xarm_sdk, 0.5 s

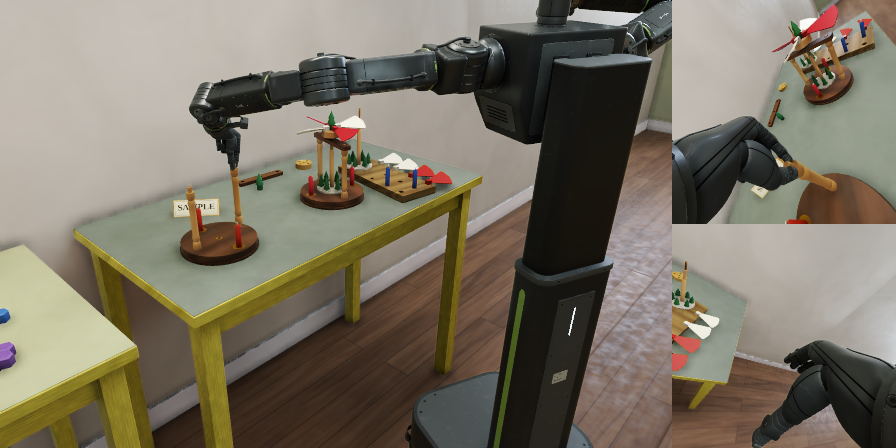R 371 -251 1261, 0 0 -100, 99 -10 0, 81, tips 13 -10 103, 18 89 104, 3 90 105, -11 90 102, -24 88 86. L 373 652 1055, -1 -1 -100, -86 51 0, 1, tips 12 -29 105, 14 -47 105, 5 -37 56, -9 -34 50, -18 -34 46. Base. Camera -931 929 1521, 83 -35 -44, -39 -92 0
right.set_servo_cartesian([370.5, -250.7, 1260.9, -179.9, 0.0, 84.1])
right.set_gripper_position(850)
right.move_thumb(12.5, -10.4, 103.3)
right.move_index(17.7, 89.0, 104.3)
right.move_middle(3.3, 89.6, 105.3)
right.move_ring(-10.5, 89.9, 102.2)
right.move_little(-23.7, 87.8, 85.8)
left.set_servo_cartesian([372.7, 652.2, 1054.9, 179.8, -0.8, -120.5])
left.set_gripper_position(7)
left.move_thumb(12.5, -28.8, 104.7)
left.move_index(13.7, -47.1, 105.4)
left.move_middle(5.3, -37.0, 56.2)
left.move_ring(-8.7, -34.4, 50.4)
left.move_little(-17.8, -33.8, 46.0)
base.move(0.0, 0.0, 0.0)

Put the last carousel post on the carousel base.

right.set_servo_cartesian([370.7, -250.7, 1260.8, -180.0, -0.1, 84.2])
left.set_servo_cartesian([372.4, 652.6, 1042.3, 179.8, -0.8, -120.5])
left.set_gripper_position(0)
left.move_thumb(13.5, -34.8, 102.3)
left.move_index(14.5, -41.6, 103.5)
left.move_middle(5.3, -37.0, 56.0)
left.move_ring(-8.9, -34.6, 50.1)
left.move_little(-17.3, -33.8, 46.0)
